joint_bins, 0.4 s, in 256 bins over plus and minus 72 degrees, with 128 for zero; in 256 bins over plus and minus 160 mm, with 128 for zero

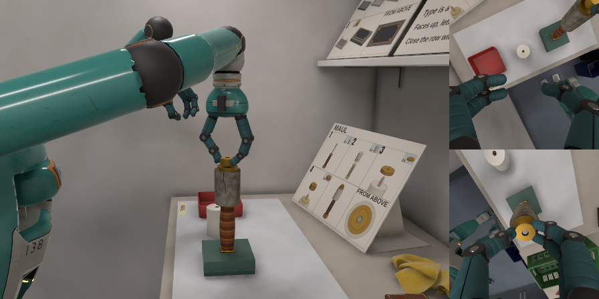R joints 127 19 -73 58 104 -100 90, 505 102 1060, 0 -1 -100, 92 -39 0, 22, tips 0 -20 145, 12 19 146, -12 19 146. L joints 75 96 -17 117 110 -99 112, 418 312 1116, 26 -15 -95, -47 -88 1, 48, tips 0 33 130, 12 -32 130, -12 -32 130. Torso joints 431. Base. Camera 414 -742 1247, 10 97 -20, 99 -10 0

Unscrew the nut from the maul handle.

125 127 134 128 123 125 39 14 128 128 128 128 128 128 128 128 128 128 128 128 128 128 128 128 96 128 128 128 128 128 128 128 128 128 128 128 128 128
